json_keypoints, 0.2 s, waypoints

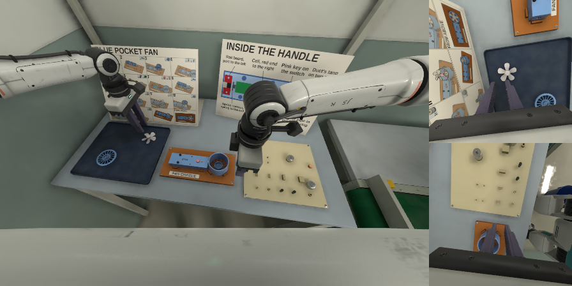R 338 -81 72, 0 1 -100, -99 13 0, 22. L 543 304 43, 0 0 -100, -99 14 0, 28. Base. Head 0 55. Camera 142 0 494, 57 0 -82, 0 -100 0
{"right": {"points": [338.0, -82.3, 191.8, 359.5, -84.1, 71.8, 317.5, -78.5, 71.7]}, "left": {"points": [543.5, 304.1, 163.4, 519.7, 307.4, 43.5, 566.9, 300.9, 43.4]}, "base": [0.0, 0.0, 0.000], "head": [0.000, 0.960]}

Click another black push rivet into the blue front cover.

{"right": {"points": [318.4, -140.2, 187.8, 339.1, -143.1, 67.8, 297.1, -137.5, 67.9]}, "left": {"points": [543.4, 304.1, 163.4, 519.6, 307.3, 43.5, 566.7, 300.8, 43.4]}}
